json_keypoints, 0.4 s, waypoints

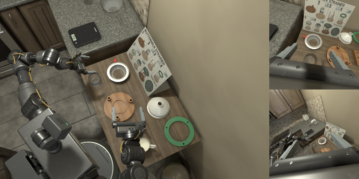R 385 -109 646, 54 79 -29, 78 -60 -18, 110. L 484 376 272, 73 -20 -65, -27 -96 -1, 110. Base. Camera 193 -336 1592, 27 27 -92, 75 -66 3
{"right": {"points": [320.2, -203.3, 681.4, 334.8, -69.6, 658.4, 435.8, -147.9, 634.6]}, "left": {"points": [396.3, 400.1, 349.8, 466.7, 313.6, 271.1, 502.2, 438.7, 272.9]}, "base": [0.0, 0.0, 0.000]}

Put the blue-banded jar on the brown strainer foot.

{"right": {"points": [320.4, -203.6, 681.4, 334.9, -69.9, 658.4, 436.0, -148.1, 634.6]}, "left": {"points": [385.2, 392.1, 261.0, 428.7, 316.0, 156.4, 456.7, 442.9, 156.5]}, "base": [0.1, 0.0, 0.000]}
